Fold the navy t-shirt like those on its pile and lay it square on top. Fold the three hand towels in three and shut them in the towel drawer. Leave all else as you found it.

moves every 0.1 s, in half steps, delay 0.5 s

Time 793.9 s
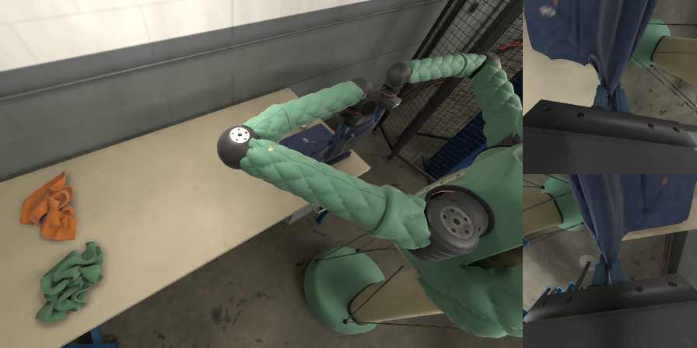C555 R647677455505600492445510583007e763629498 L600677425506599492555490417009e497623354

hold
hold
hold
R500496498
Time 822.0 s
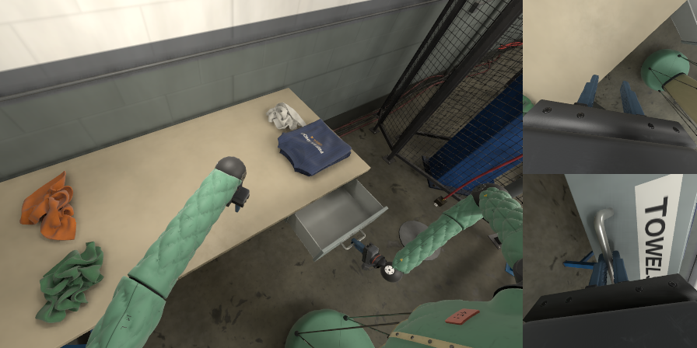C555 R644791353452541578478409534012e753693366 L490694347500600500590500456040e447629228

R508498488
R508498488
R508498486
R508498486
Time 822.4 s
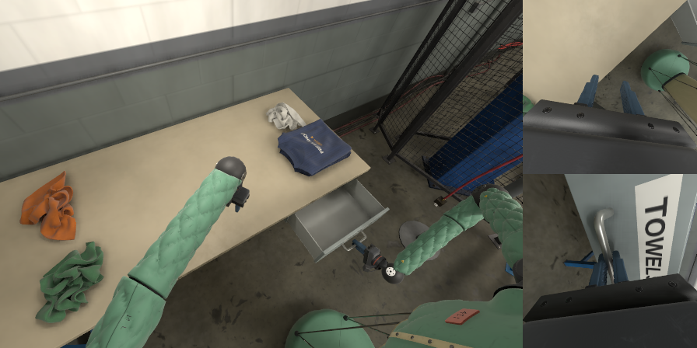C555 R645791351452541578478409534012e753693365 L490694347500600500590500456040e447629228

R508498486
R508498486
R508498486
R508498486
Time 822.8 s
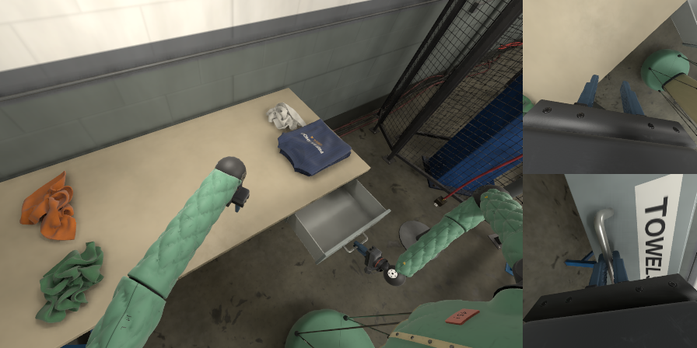C555 R646791349452541578478409534012e754694364 L490694347500600500590500456040e447629228

R508498486
R508498486
R508498486
R508498486
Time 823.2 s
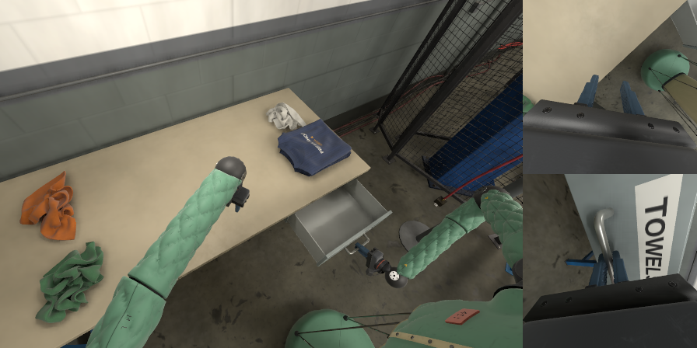C555 R648791347452541578478409534012e755694363 L490694347500600500590500456040e447629228

R508498486
R508498486
R510498486
R510498486
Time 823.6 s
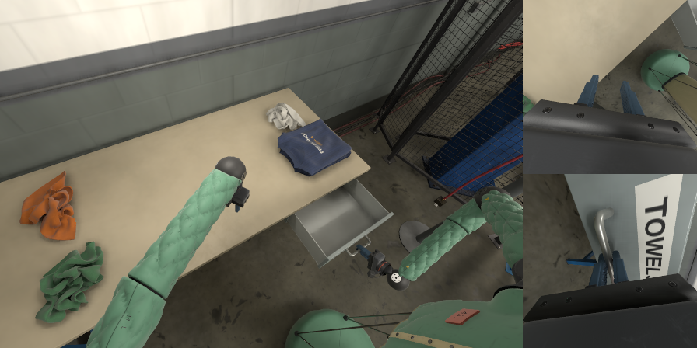C555 R649791345452541578478409534012e755694363 L490694347500600500590500456040e447629228

R510498486
R508498486
R508498488
R508498488
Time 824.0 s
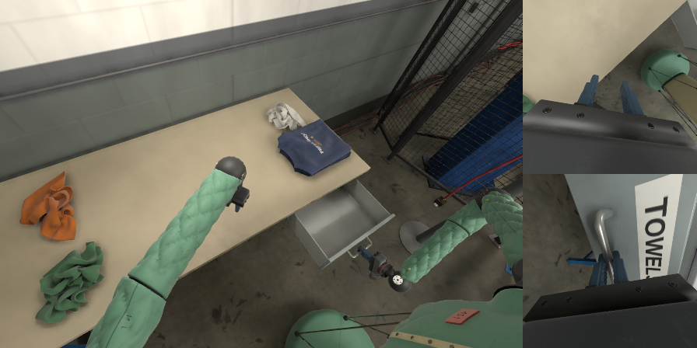C555 R650791343452541578478409534012e756695362 L490694347500600500590500456040e447629228

R508498486
R510498486
R510498486
R510498486
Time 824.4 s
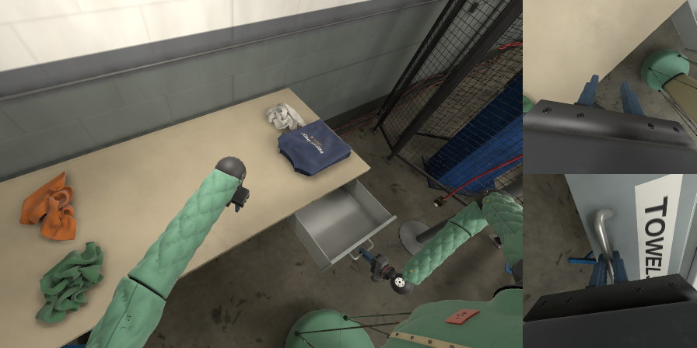C555 R652791341452541578478409534012e757695361 L490694347500600500590500456040e447629228

R508498486
R508498488
R508498488
R508498486
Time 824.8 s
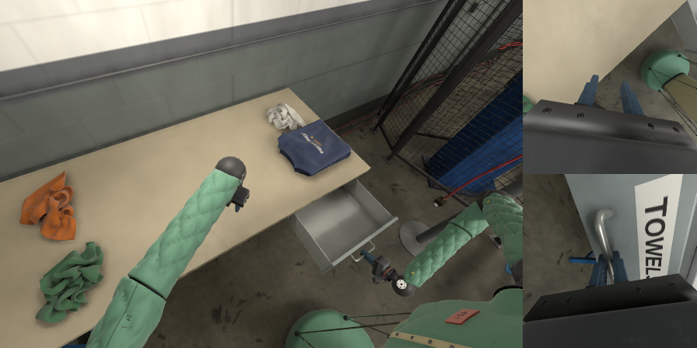C555 R653791339452541578478409534012e757696360 L490694347500600500590500456040e447629228

R510498486
R510498486
R508498486
R508498486
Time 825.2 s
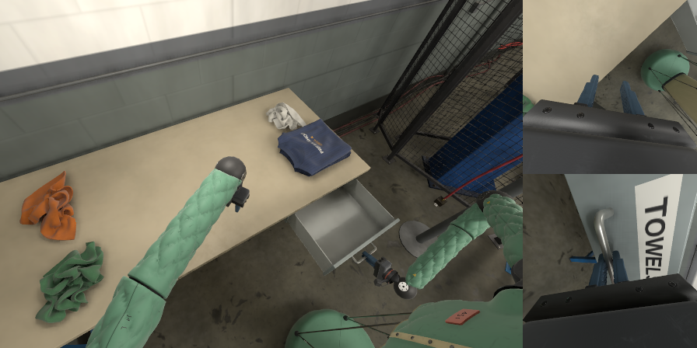C555 R654791336452541578478409535012e758696359 L490694347500600500590500456040e447629228

R508498488
R508498486
R508498486
R508498486
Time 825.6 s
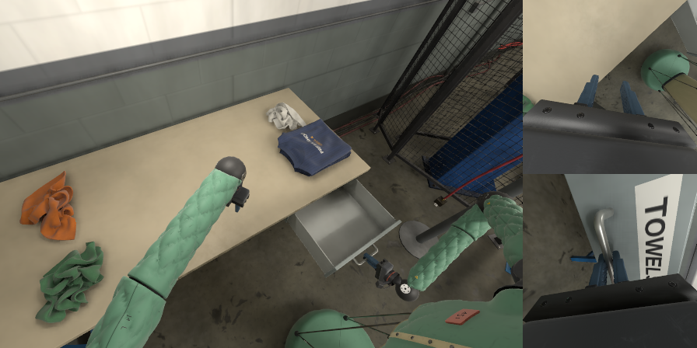C555 R656791334452541578478409534012e759697359 L490694347500600500590500456040e447629228

R508498488
R508498488
R510498486
R510498486
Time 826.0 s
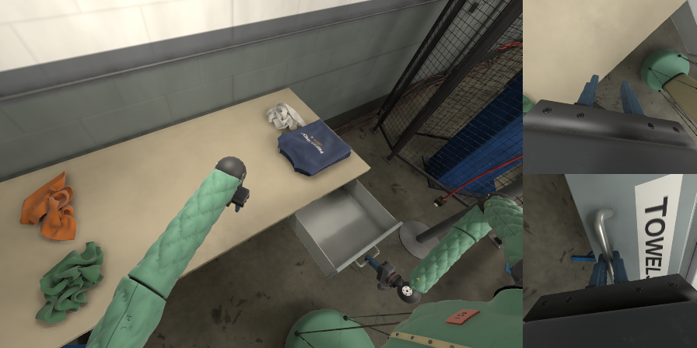C555 R657791332452541578478409534012e759697358 L490694347500600500590500456040e447629228

R508498486
R508498488
R508498486
R508498486
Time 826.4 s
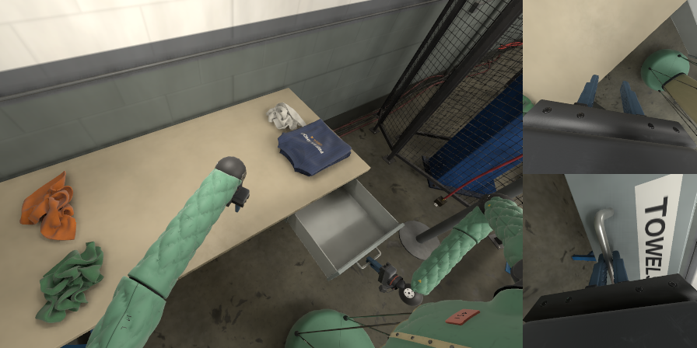C555 R658791330452541578478409534012e760697357 L490694347500600500590500456040e447629228

R508498488
R508498488
R510498486
R510498486
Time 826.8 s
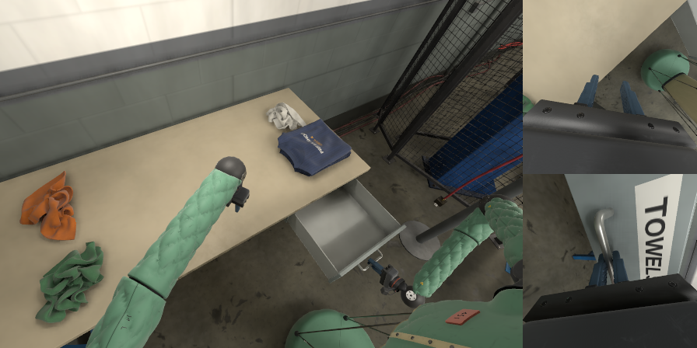C555 R659791328452541578478409534012e760698356 L490694347500600500590500456040e447629228

R510498486
R510498486
R508498488
R506498490
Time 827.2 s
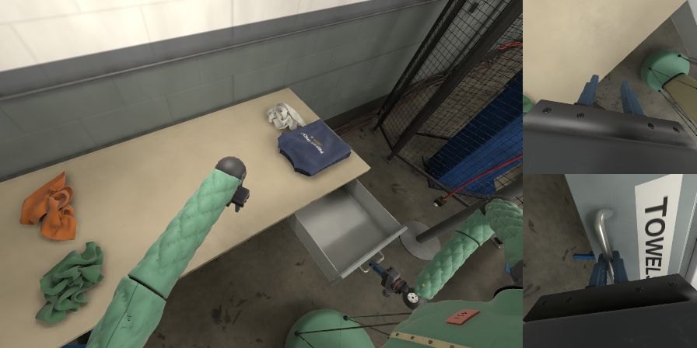C555 R661791326452541578478409534012e761698355 L490694347500600500590500456040e447629228

R504498494
hold
hold
R500498498500500500500
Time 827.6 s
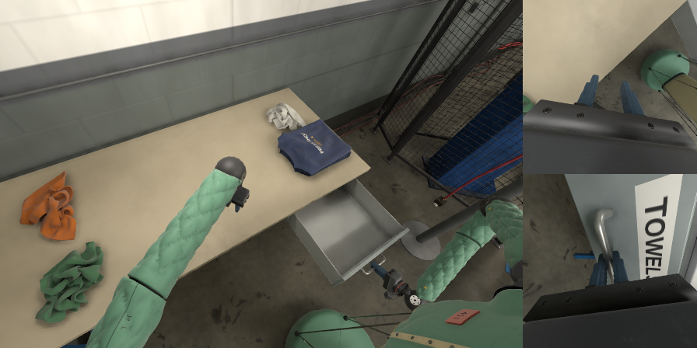C555 R662791324452541578478409534012e761699354 L490694347500600500590500456040e447629228

hold
hold
hold
R500498498500500500528
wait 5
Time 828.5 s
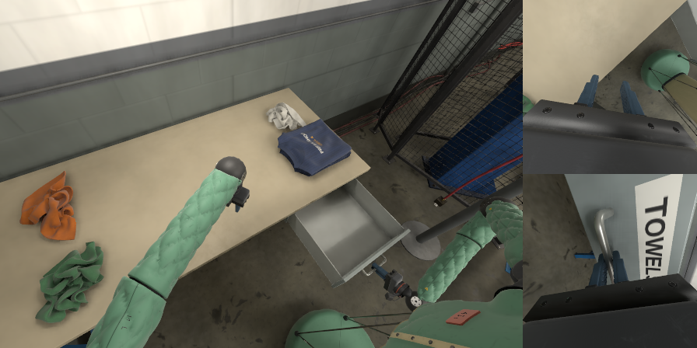C555 R663791323453541578478409534012e761699354 L490694347500600500590500456040e447629228

hold
hold
R504496494
R510492488498500500500
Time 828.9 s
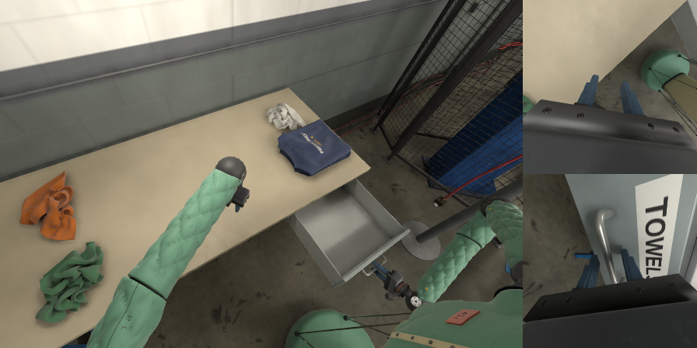C555 R663792323453541578478409535040e761699354 L490694347500600500590500456040e447629228

R515488479496500498500
R523484471496500498500
R531480467494498498500
R535476469492498496500
R533470483488500492500
R532464503484500489500e532434513
R543458525478500487500
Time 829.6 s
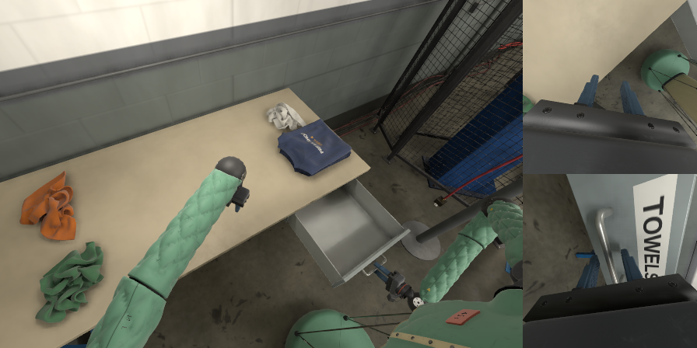C555 R665790321453542577478409536040e763698353 L490694347500600500590500456040e447629228

R555456538473500485500
R568454546473500483500
R572454550473500483500
R574450552473500483500
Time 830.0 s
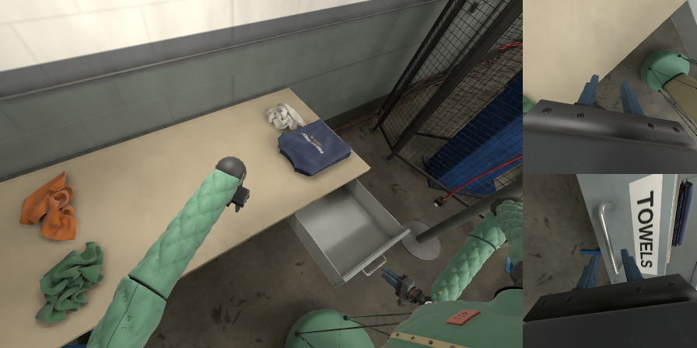C555 R671787315453547575475412540040e769692352 L490694347500600500590500456040e447629228

R570450550473500483500
R564446552471504483500
R556444552469508485500
R548444552470510487500
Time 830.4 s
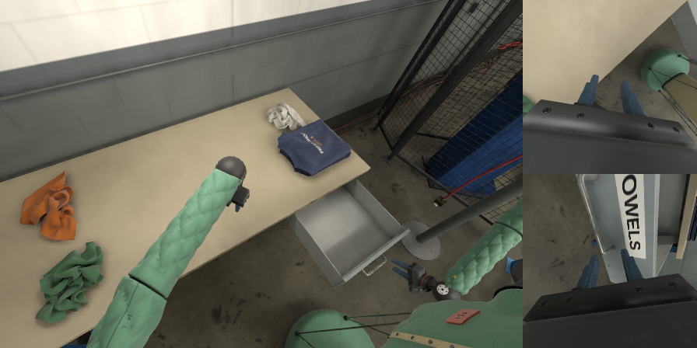C555 R683777323460566564466425557040e782666352 L490694347500600500590500456040e447629228

R542446555472512489500
R536448557472512489500
R528450557474512489500
R522450555474512489500
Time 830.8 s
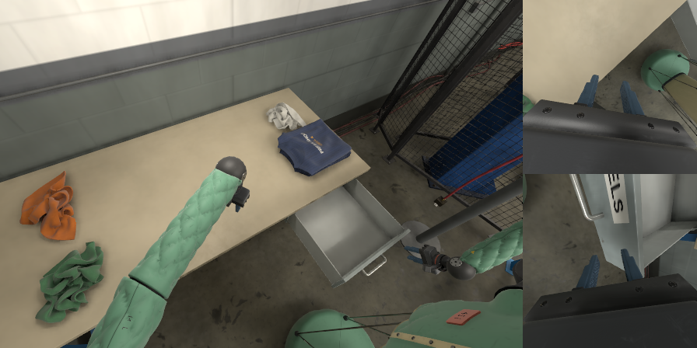C555 R698767334471582549458443571040e796632340 L490694347500600500590500456040e447629228

R512452550474512489500
R504450548474512489500
R492448544476516489500
R475446539484524491500
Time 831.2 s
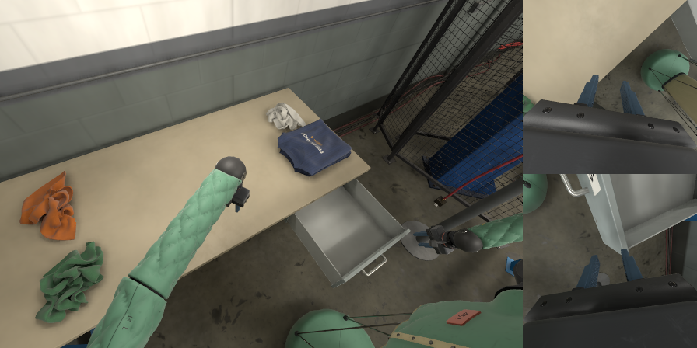C555 R707756346482593531460464584040e800610329 L490694347500600500590500456040e447629228

R461446539490530494500
R449444544494534494500e505548520
R440446546496534494500
R432446546496534494500
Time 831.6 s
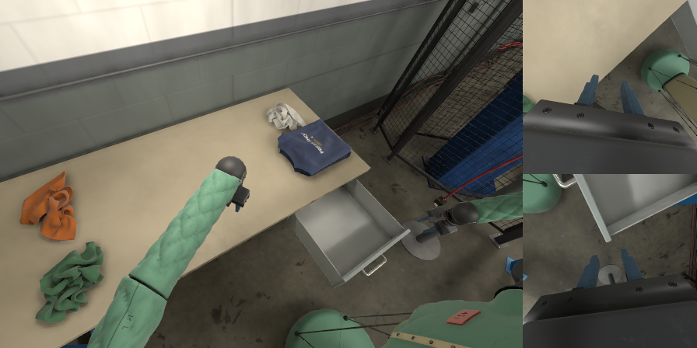C555 R710745358491599514466484593040e797598329 L490694347500600500590500456040e447629228

R425448545496534494500
R421448543496534494500
R421450539498534494500
R421450533498534494500
